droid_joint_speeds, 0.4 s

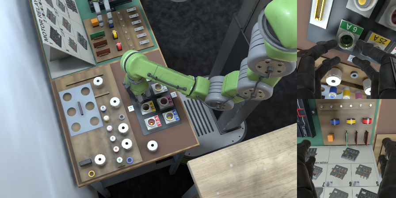R joints 22 -33 90 60 112 156 1, 415 -331 208, 0 0 -100, 0 100 0, 126, tips 18 -74 147, 18 74 147, -18 74 147, -18 -74 147. L joints -34 -3 16 98 125 142 89, 380 -4 54, 0 0 -100, -35 94 0, 32, tips 19 24 147, 18 -24 147, -18 -19 145, -18 20 146. Torso joints 775. Base. Camera 513 488 1261, -13 -35 -93, -94 33 1

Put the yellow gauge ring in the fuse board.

[0.00, 0.00, 0.00, 0.00, 0.00, 0.00, 0.00, 0.00, 0.000, 0.000, 0.000, 0.000, 0.000, 0.000, 0.000, 0.000, 0.000, 0.000, 0.000, 0.000, 0.00, -0.01, 0.04, 0.00, -0.04, 0.06, -0.04, 0.75, 0.000, 0.000, 0.000, 0.000, 0.000, 0.000, 0.000, -0.003, 0.001, 0.000, 0.000, 0.000, 0.000, 0.000, 0.000, 0.000]
